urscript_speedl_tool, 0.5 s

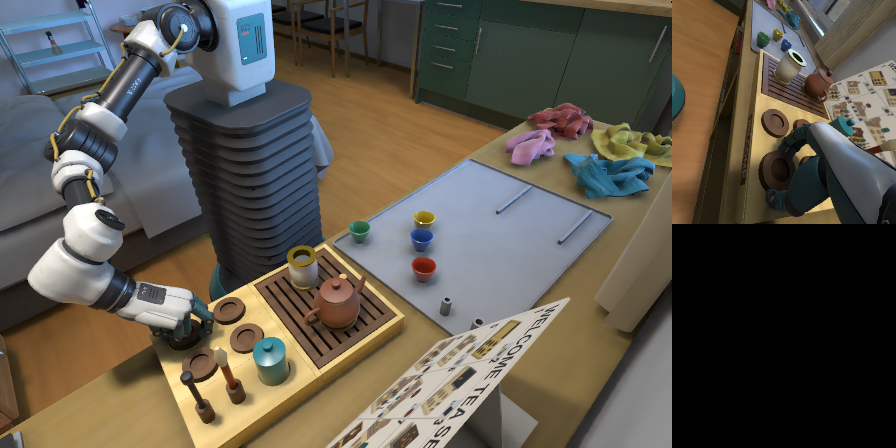R -300 576 411, 0 100 -1, 98 0 18, 51, tips 15 13 124, 24 80 125, 6 79 125, -10 43 56, -22 42 51. Base. Camera 631, -3 63 77, 100 4 0

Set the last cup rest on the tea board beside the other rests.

speedl(in_tool([0.000, 0.000, 0.000, 0.00, 0.00, 0.00]), a=5)
rq_move(92)
set_thumb([0.000, -0.027, 0.002])
set_index([0.001, 0.020, 0.001])
set_middle([0.000, 0.019, 0.002])
set_ring([0.000, 0.000, 0.000])
set_little([0.000, 0.000, 0.000])
set_base([0.000, 0.000, 0.000])
